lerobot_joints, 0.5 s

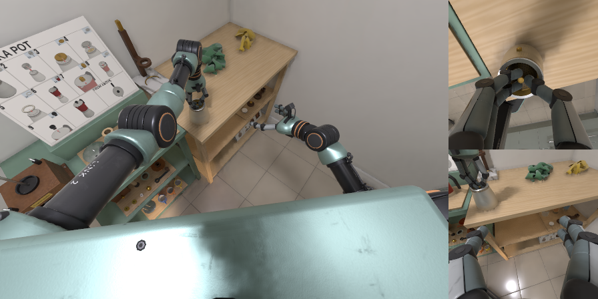R joints -15 33 123 47 -42 74, 519 -232 912, 78 43 -45, 48 -88 0, 118, tips 0 -68 145, 12 67 147, -12 67 147. L joints 63 -19 28 -10 -93 127, 659 44 875, 0 3 -100, 35 -94 -3, 1, tips 0 10 145, 12 -9 146, -12 -8 147. Torso joints 687. Base. Camera 118 -10 1429, 46 -6 -88, -13 -99 0
{"right_j1.pos": -14.5, "right_j2.pos": 33.0, "right_j3.pos": 123.4, "right_j4.pos": 47.3, "right_j5.pos": -41.9, "right_j6.pos": 74.2, "right_grip.pos": 94, "right_thumb_x.pos": 0.0, "right_thumb_y.pos": -68.3, "right_thumb_z.pos": 145.3, "right_index_x.pos": 11.5, "right_index_y.pos": 66.8, "right_index_z.pos": 146.6, "right_middle_x.pos": -11.5, "right_middle_y.pos": 66.8, "right_middle_z.pos": 146.6, "left_j1.pos": 63.5, "left_j2.pos": -19.0, "left_j3.pos": 27.5, "left_j4.pos": -10.2, "left_j5.pos": -92.5, "left_j6.pos": 127.2, "left_grip.pos": 1, "left_thumb_x.pos": 0.0, "left_thumb_y.pos": 9.9, "left_thumb_z.pos": 145.0, "left_index_x.pos": 11.5, "left_index_y.pos": -9.0, "left_index_z.pos": 146.3, "left_middle_x.pos": -11.5, "left_middle_y.pos": -8.4, "left_middle_z.pos": 146.6, "t1.pos": 687.2, "forward.pos": 0.0, "left.pos": 0.0, "turn_left.pos": 0.0}

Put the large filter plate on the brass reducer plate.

{"right_j1.pos": -14.5, "right_j2.pos": 33.0, "right_j3.pos": 123.4, "right_j4.pos": 47.3, "right_j5.pos": -41.9, "right_j6.pos": 74.2, "right_grip.pos": 93, "right_thumb_x.pos": 0.0, "right_thumb_y.pos": -67.6, "right_thumb_z.pos": 145.8, "right_index_x.pos": 11.5, "right_index_y.pos": 67.3, "right_index_z.pos": 146.9, "right_middle_x.pos": -11.5, "right_middle_y.pos": 67.3, "right_middle_z.pos": 146.9, "left_j1.pos": 63.2, "left_j2.pos": -19.1, "left_j3.pos": 29.2, "left_j4.pos": -10.3, "left_j5.pos": -93.9, "left_j6.pos": 127.0, "left_grip.pos": 7, "left_thumb_x.pos": 0.0, "left_thumb_y.pos": 13.0, "left_thumb_z.pos": 144.9, "left_index_x.pos": 11.5, "left_index_y.pos": -12.4, "left_index_z.pos": 146.2, "left_middle_x.pos": -11.5, "left_middle_y.pos": -12.0, "left_middle_z.pos": 146.5, "t1.pos": 687.2, "forward.pos": 0.1, "left.pos": 0.1, "turn_left.pos": 0.0}
